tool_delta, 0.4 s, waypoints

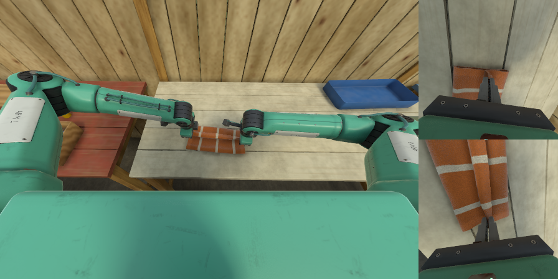R 162 584 371, 4 96 29, 11 -29 95, 4. L -93 583 408, 2 96 28, 10 -28 95, 3. Base. Head 0 58. Camera 1437, 0 85 53, 100 0 0

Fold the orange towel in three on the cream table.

R500487515492500500499 L500486515492500500497 B500500500 E497495
